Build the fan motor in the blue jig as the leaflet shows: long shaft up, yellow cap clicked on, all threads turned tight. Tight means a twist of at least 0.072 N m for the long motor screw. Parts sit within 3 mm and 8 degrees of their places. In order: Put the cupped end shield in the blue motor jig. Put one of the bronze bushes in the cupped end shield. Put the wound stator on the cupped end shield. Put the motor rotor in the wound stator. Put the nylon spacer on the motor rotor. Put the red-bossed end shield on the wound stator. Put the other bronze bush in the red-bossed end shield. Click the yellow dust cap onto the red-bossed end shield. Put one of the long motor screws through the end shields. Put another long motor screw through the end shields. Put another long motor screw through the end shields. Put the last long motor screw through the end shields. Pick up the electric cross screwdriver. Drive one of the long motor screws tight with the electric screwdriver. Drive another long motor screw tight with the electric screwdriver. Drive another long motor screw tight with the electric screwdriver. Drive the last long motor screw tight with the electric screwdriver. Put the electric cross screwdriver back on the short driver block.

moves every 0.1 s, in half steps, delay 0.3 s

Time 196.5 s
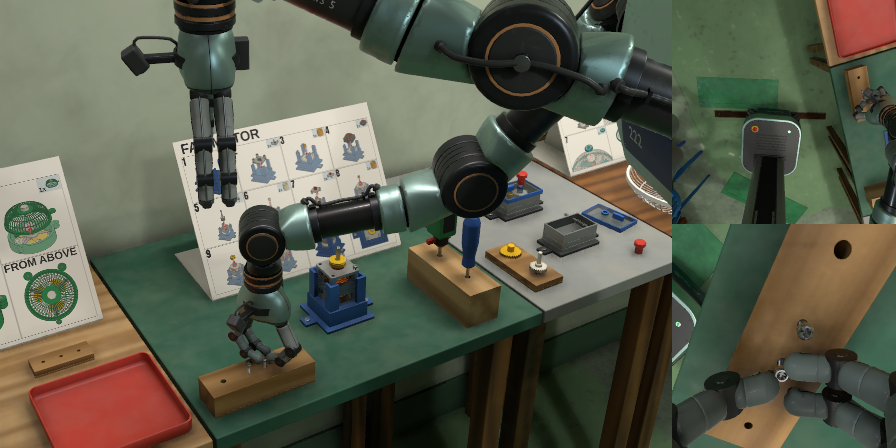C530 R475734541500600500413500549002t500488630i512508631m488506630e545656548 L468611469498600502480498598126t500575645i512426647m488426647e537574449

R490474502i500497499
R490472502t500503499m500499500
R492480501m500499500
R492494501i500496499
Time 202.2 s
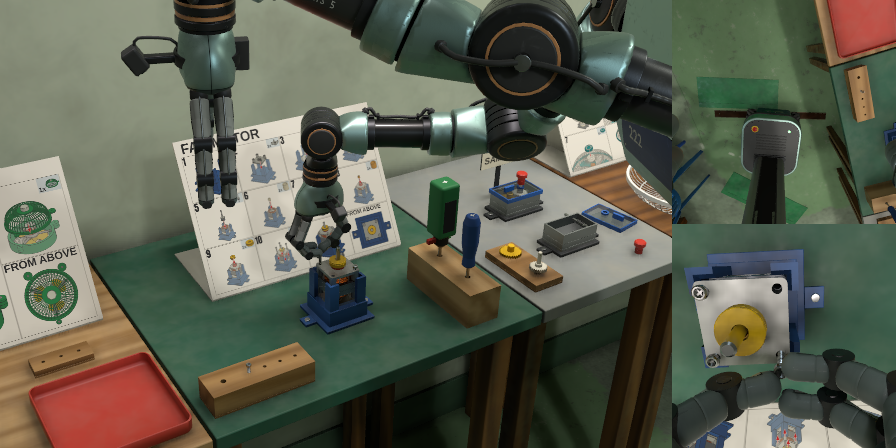C530 R494718596498600501415499448000t500490629i512507630m488504629e569655592 L468611469498600502479498598126t500575645i512426647m488426647e537574449

hold
hold
hold
R492504506t500501500i500498499
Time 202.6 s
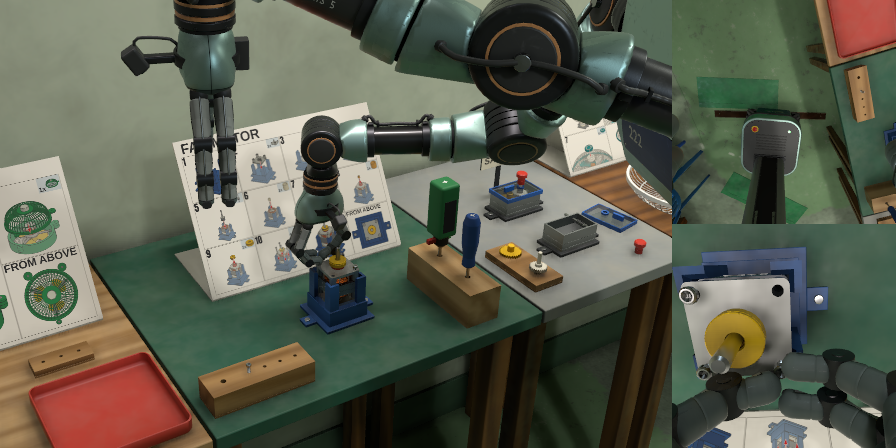C530 R494721596498600501415499448000t500490629i512507630m488504629e569656591 L468611469498600502479498598126t500575645i512426647m488426647e537574449

Rt500500499i500499500
Rt500498500i500502500m500502500
Rt500497500i500503500m500503500
Rt500496500i500505500m500505500
Rt500492500i500509500m500511501
Rt500495500m500510501
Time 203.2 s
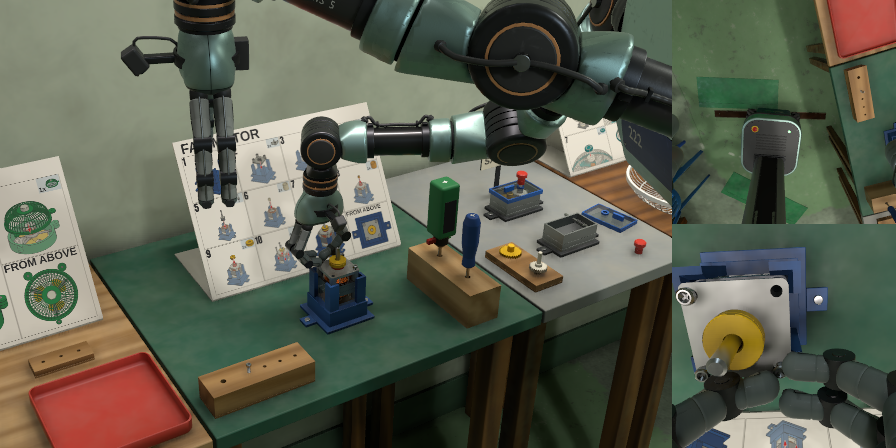C530 R494721596498600501415499448002t500488629i512508631m488505629e569656591 L468611469498600502479498598126t500575645i512426647m488426647e537574449

Rm500508501
hold
hold
hold
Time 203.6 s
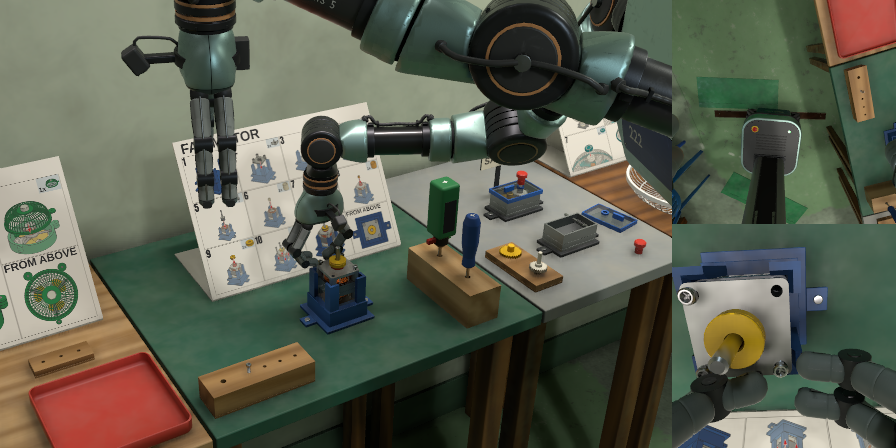C530 R494721596498600501415499448017t500482629i512516631m488515630e569656591 L468611469498600502479498598126t500575645i512426647m488426647e537574449

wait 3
R492504506
hold
R494502508
R494500508
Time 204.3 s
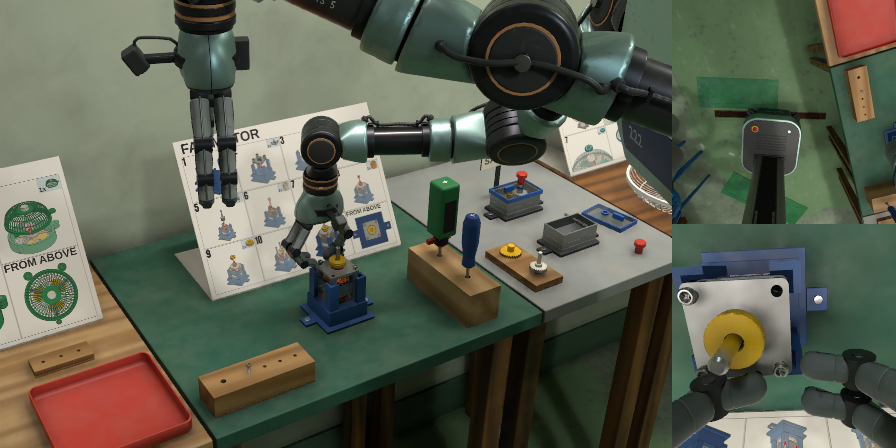C530 R494721596498600501415499448019t500481629i512517631m488517630e569656591 L468611469498600502479498598126t500575645i512426647m488426647e537574449

R492492506
R492482506
R492472506
R492464506
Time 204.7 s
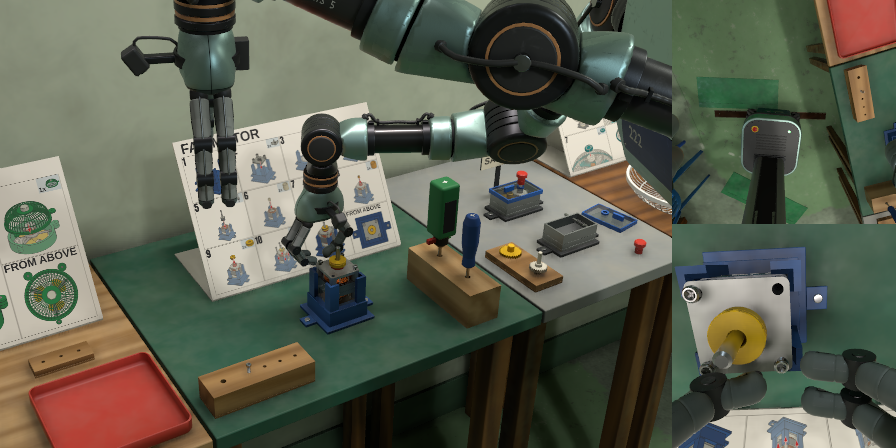C530 R494718596498600501415499448019t500481629i512517631m488517630e569655592 L468611469498600502479498598126t500575645i512426647m488426647e537574449

R489462501499500502500
R484470494500498503500
R475478477502492507500
R464484456504484511500
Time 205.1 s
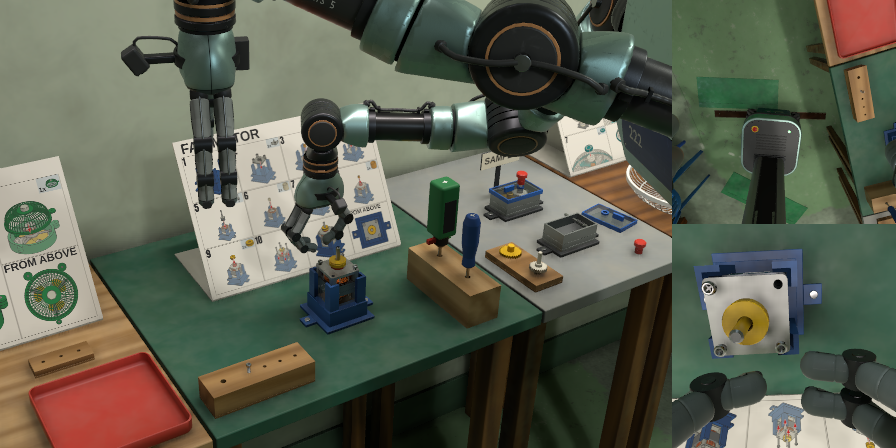C530 R494711596497600501415498447019t500481629i512517631m488517630e570653595 L468611469498600502479498598126t500575645i512426647m488426647e537574449

R454490437504476514500
R444498424505470512500
R438506419505468510500
R436516414505466507500
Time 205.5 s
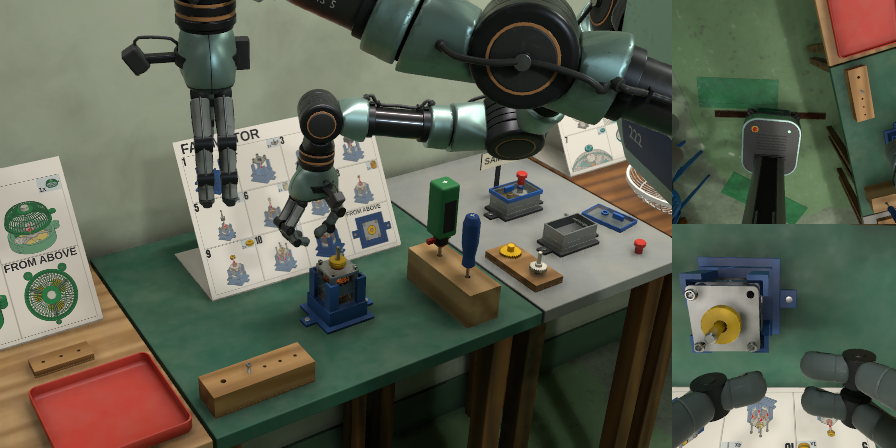C530 R489706586490600502422494438019t500481629i512517631m488517630e568656590 L468611469498600502479498598126t500575645i512426647m488426647e537574449

R439526417504466501500
R444532418505466497500
R448536416505466494500
R452542412502466491500
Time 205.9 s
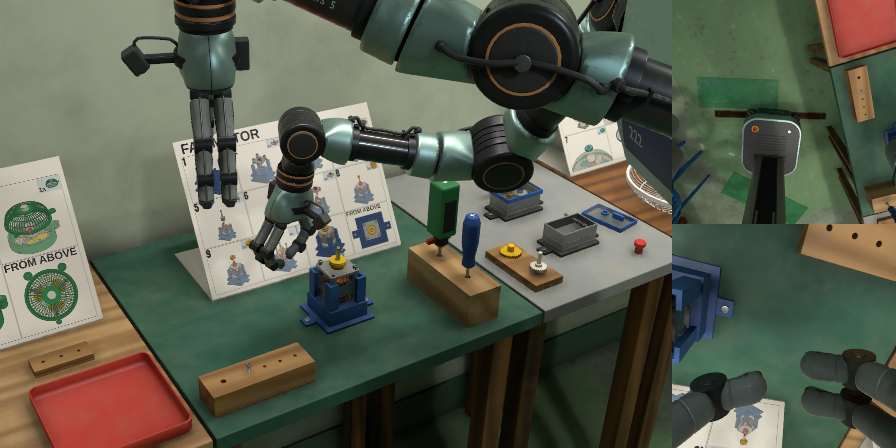C530 R477708568486599502440493420019t500481629i512517631m488517630e559661572 L468611469498600502479498598126t500575645i512426647m488426647e537574449

R457546414500468487500
R463550416499470486500
R473548430499476489500
R486550446499482489500
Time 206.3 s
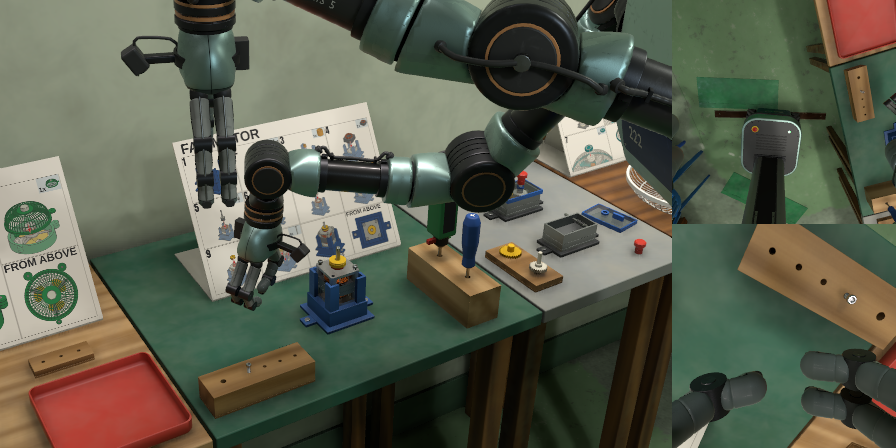C530 R469715549492600501461498408019t500481629i512517631m488517630e547657554 L468611469498600502480498598126t500575645i512426647m488426647e537574449

R495550469501490490500
R499550489
R500544500
hold
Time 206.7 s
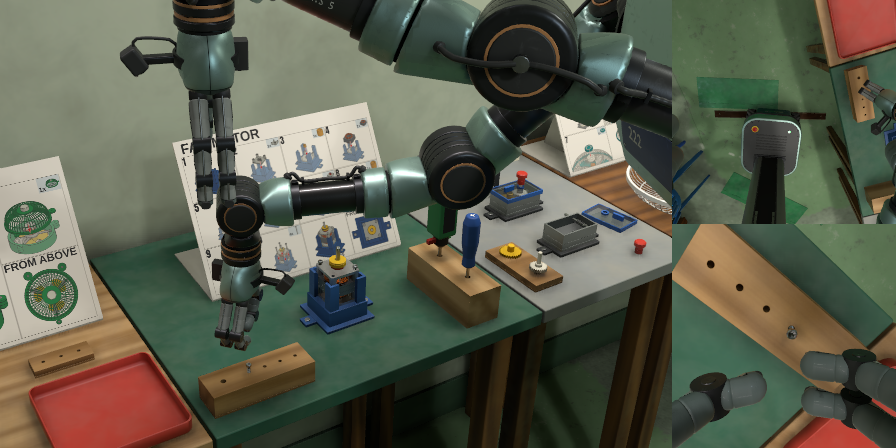C530 R466723537499600501474500403019t500481629i512517631m488517630e539650545 L468611469498600502479498598126t500575645i512426647m488426647e537575450

hold
hold
hold
hold
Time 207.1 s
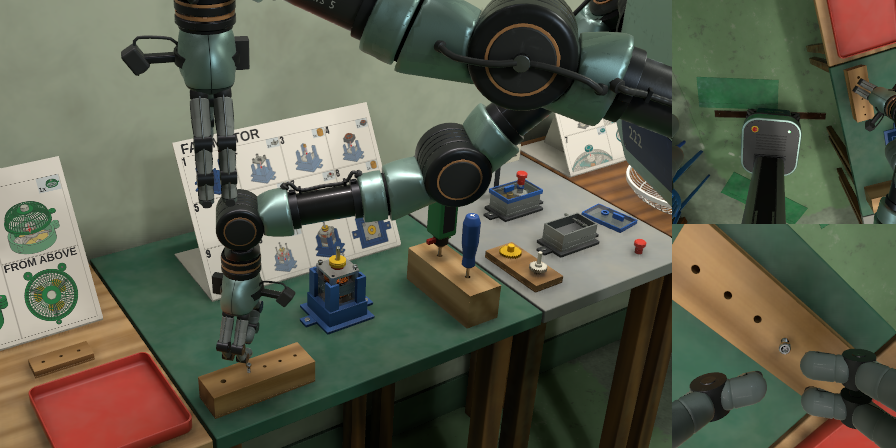C530 R467726537499600501474500403019t500481629i512517631m488517630e538650545 L468611469498600502480498598126t500575645i512426647m488426647e537575450

R494518500
hold
hold
R493518502
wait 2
R496518502 L461496512
R496516502e539548510 L461504512e499524507
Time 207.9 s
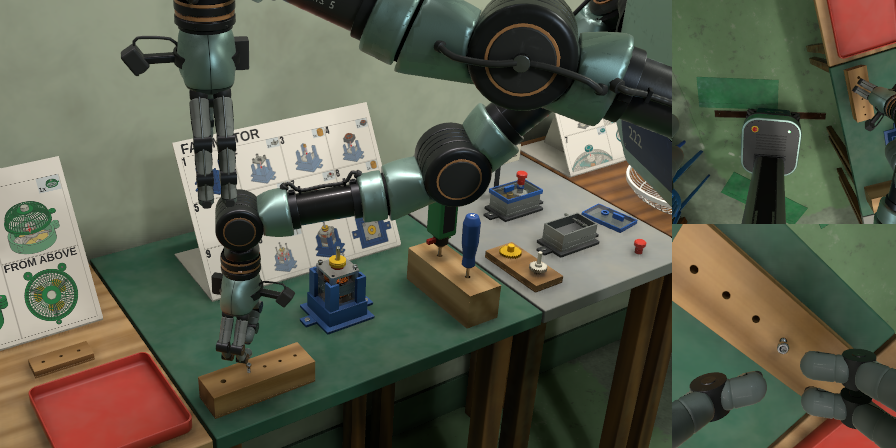C530 R466725537499600501474500403019t500481629i512517631m488517630e538650544 L468611469498600502479498598126t500575645i512426647m488426647e537574449

R493514502500500497500e542560509 L461514512e499534507
R493514502e542566509 L464520512e496552507
R489512501e539560510 L461516512e499540507
L461508512498500499500
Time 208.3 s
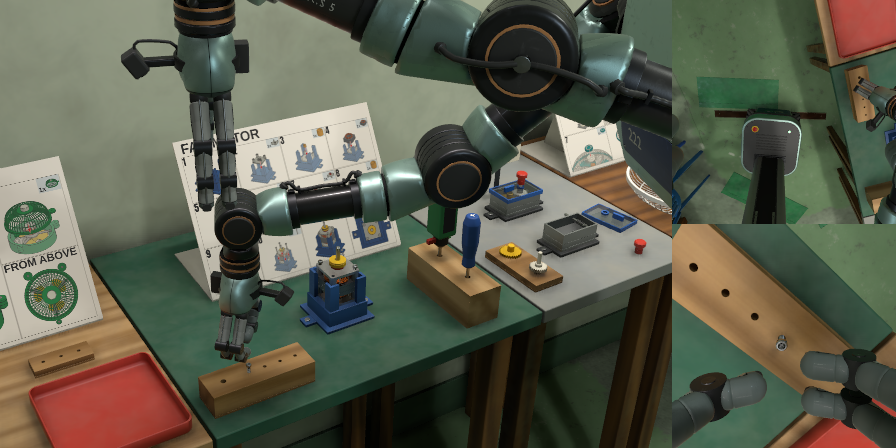C530 R466725537499600500474500403019t500481629i512517631m488517630e539652545 L468613469498600502480498598126t500575645i512426647m488426647e537576449

R489508501500500500500
hold
hold
hold
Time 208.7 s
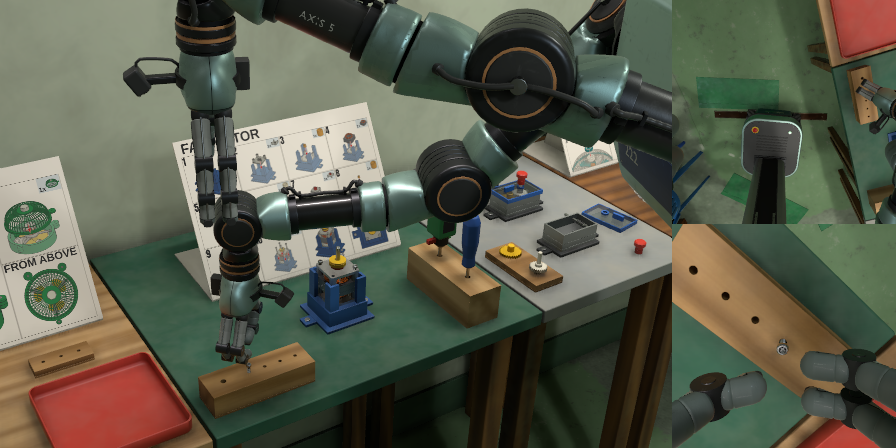C530 R466725537500600501474500403019t500481629i512517631m488517630e539656545 L468616469498600502479498598126t500575645i512426647m488426647e537580450

hold
R489522501
R490536502498500499500
R493548502498500496500
R496554502
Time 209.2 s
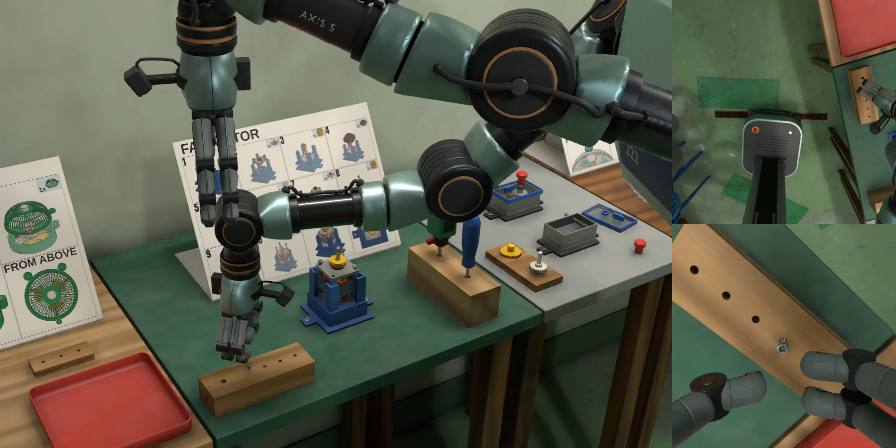C530 R466725537499600501474500403019t500481629i512517631m488517630e539656545 L468616469498600502479498598126t500575645i512426647m488426647e537580450

R499554502501500496500
R502552504
R502540504501500493500
hold
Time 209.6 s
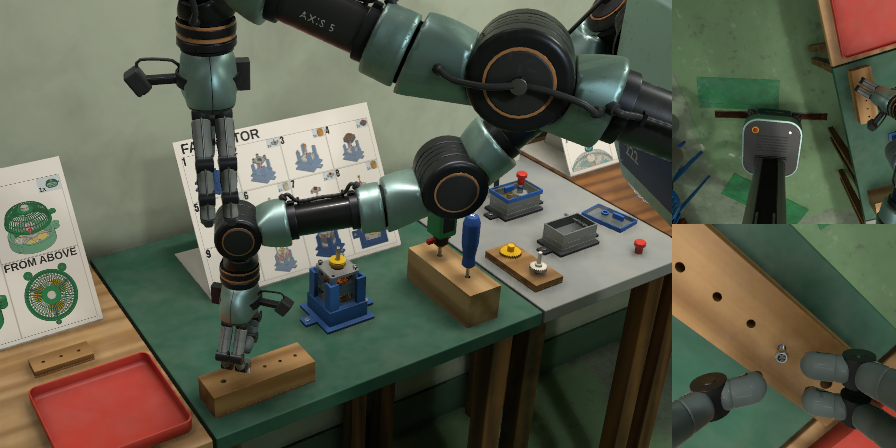C530 R466732537499600500475500403019t500481629i512517631m488517630e537654544 L468616469498600502479498598126t500575645i512426647m488426647e537580450

hold
hold
hold
hold
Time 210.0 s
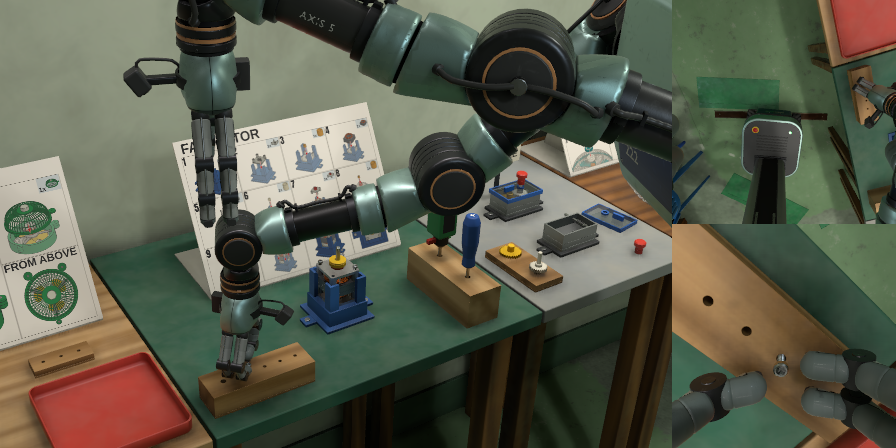C530 R466734537500600500475500403019t500481629i512517631m488517630e536653544 L468616469498600502479498598126t500575645i512426647m488426647e537580450

R499528504
hold
R500528503
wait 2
Rt500505500i500496500m500496500
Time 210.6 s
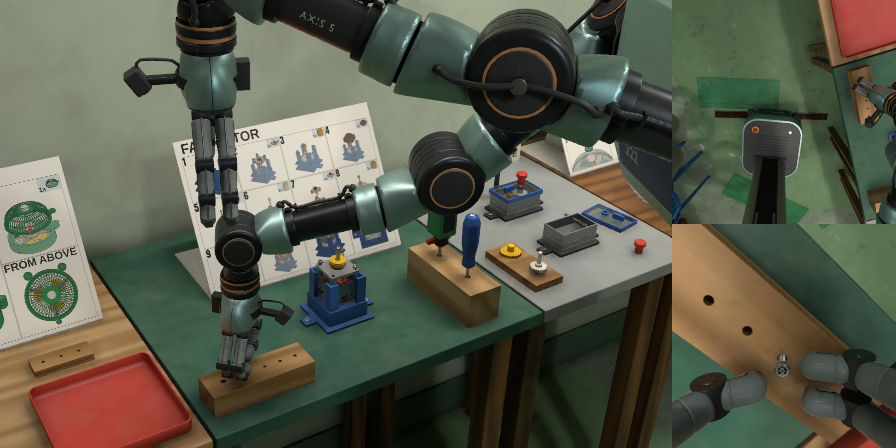C530 R466734537500600500475500403019t500481629i512517631m488517630e536653544 L468616469498600502479498598126t500575645i512426647m488426647e537580450

Rt500506500i500495500
Ri500495500m500496500
Rt500504500i500495500m500495500
Rt500503500i500495500
Rt500503500i500495500m500495500
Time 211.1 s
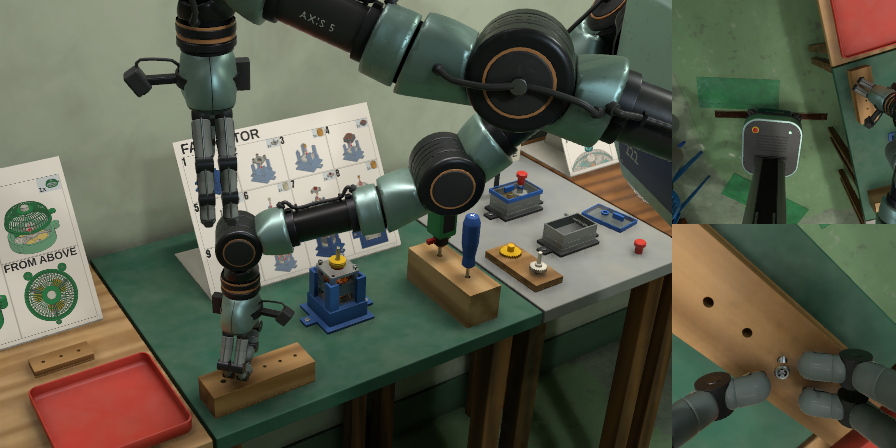C530 R466734537500600500475500403011t500486629i512514631m488514630e536653544 L468616469498600502479498598126t500575645i512426647m488426647e537580450

Rt500503500i500495500m500495500
Rt500499500i500500499
Rt500500499i500499499m500498500
Rt500502498i500497498m500500499
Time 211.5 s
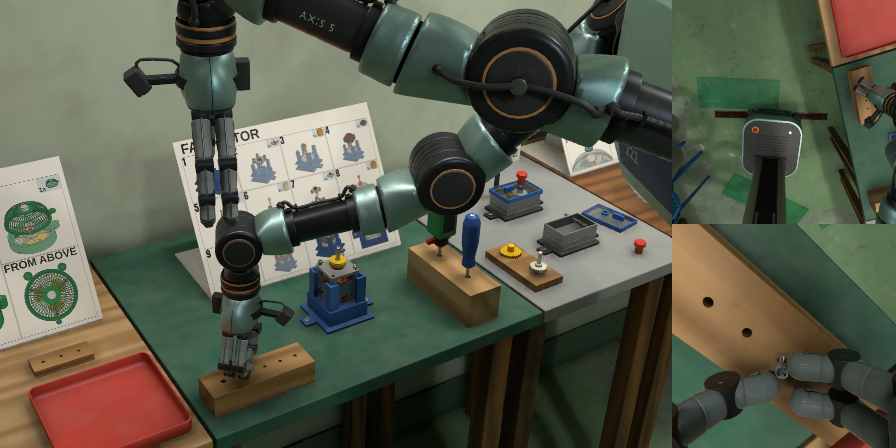C530 R466734537500600500475500403002t500489630i512509631m488508630e536653544 L468616469498600502479498598126t500575645i512426647m488426647e537580450

Rt500504497i500496498m500499498
Rt500504498i500496498m500499499
R499522504
R497506503501500496500
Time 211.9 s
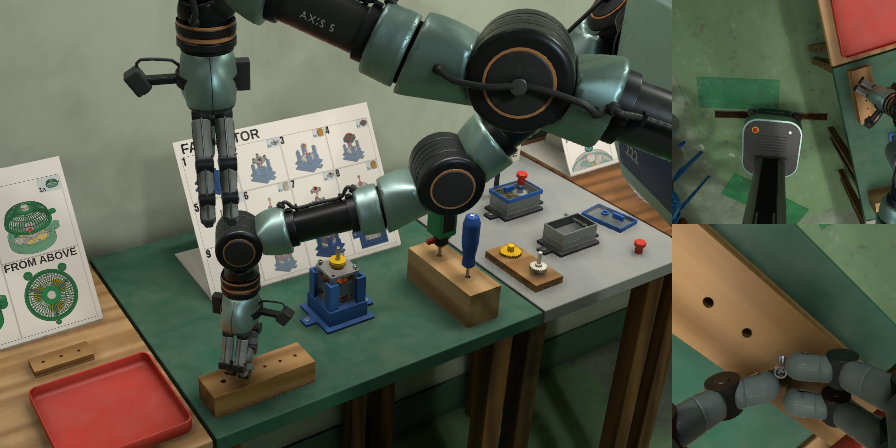C530 R466734537500600500475500403001t500489629i512509631m488507630e536653544 L468616469498600502479498598126t500575645i512426647m488426647e537580450

R495488503500500497500i500496499
R493480502m500499500
R490478502
R489488501500500500500i500496498
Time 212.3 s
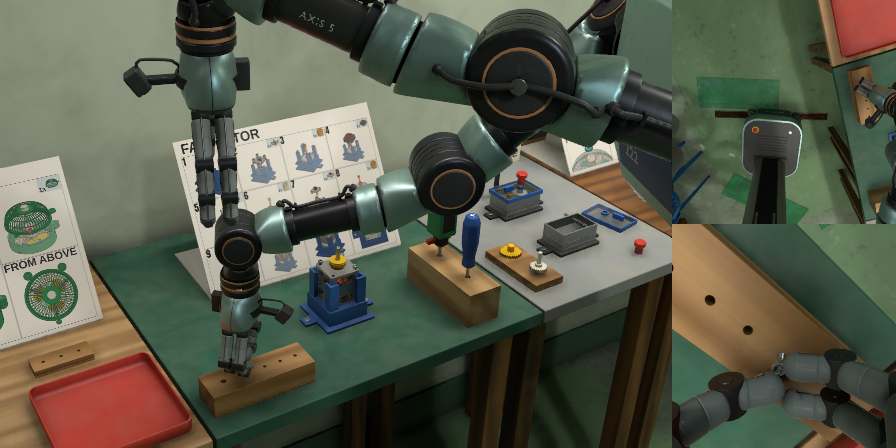C530 R466732537500600500475500403000t500491628i512508630m488506629e538655545 L468616469498600502479498598126t500575645i512426647m488426647e537580450

hold
Rt500503499
hold
R487510500
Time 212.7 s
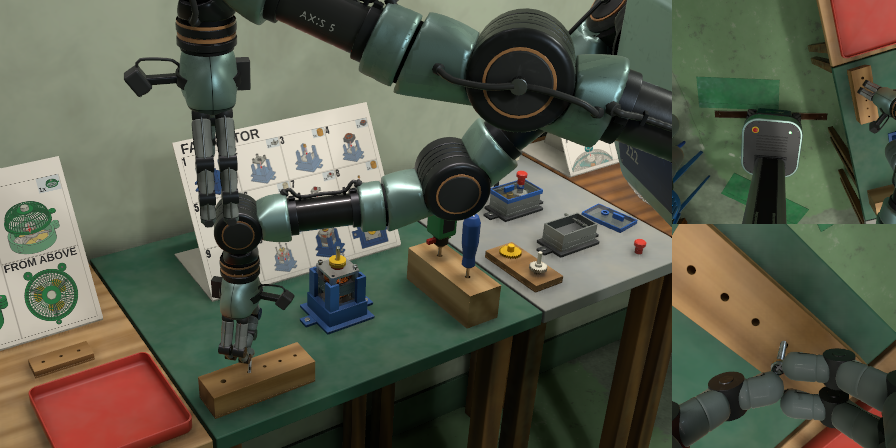C530 R467727537500600500475500403000t500491628i512507631m488505629e539656545 L468616469498600502479498598126t500575645i512426647m488426647e537580450

hold
R492520501t500502499i500497499m500499500
R493540502500500497500
R496552502
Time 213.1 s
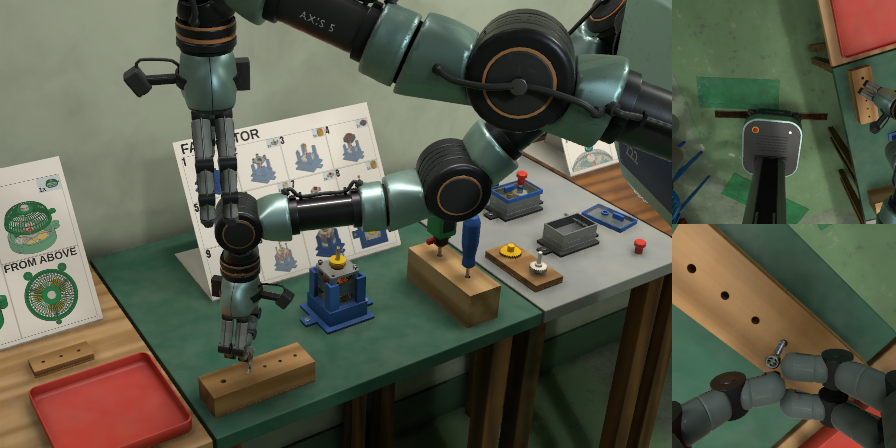C530 R466727537500600500475500403000t500493628i512504629m488505629e539656545 L468616469498600502479498598126t500575645i512426647m488426647e537580450

R497554503501500496500m500499500
R499544504
Rm500499500
R500526503t500500501i500500501m500500501
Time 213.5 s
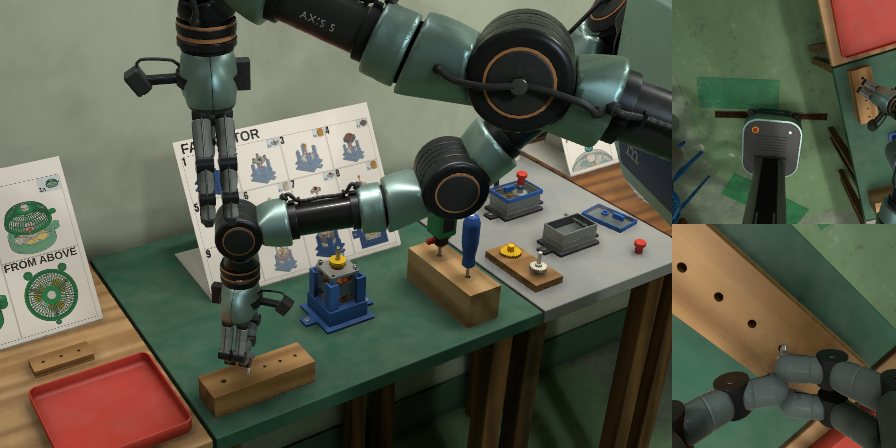C530 R466731537499600500475499403000t500494628i512503629m488505629e537655544 L468616469498600502479498598126t500575645i512426647m488426647e537580450

R499522504 L467494508500498497500
R497522503t500498501i500502501m500502501
R495522503t500494501i500508501m500507500 L461496509
R496522502t500489502i500511500m500512500
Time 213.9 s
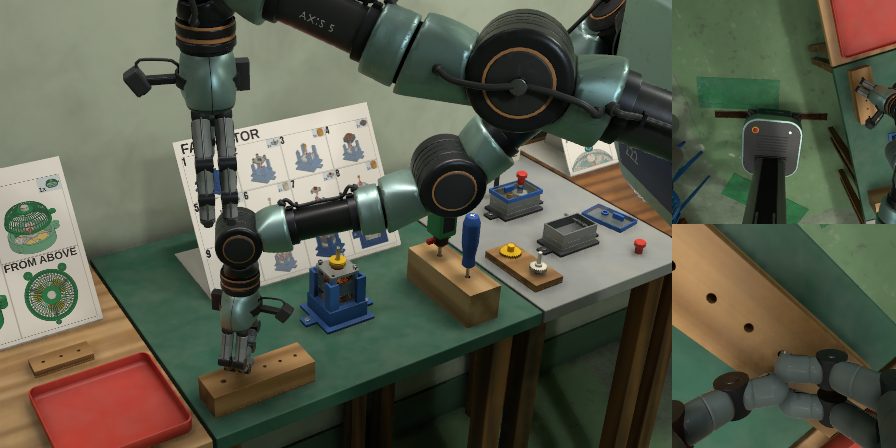C530 R466733537499600500475500403000t500493628i512503629m488504630e537654544 L468616469498600502479498598126t500575645i512426647m488426647e537580450

Rt500490501i500512501m500511501 L464494512
Rm500507501 L467496511
Rt500497499 L463494510
Ri500502500 L465498510
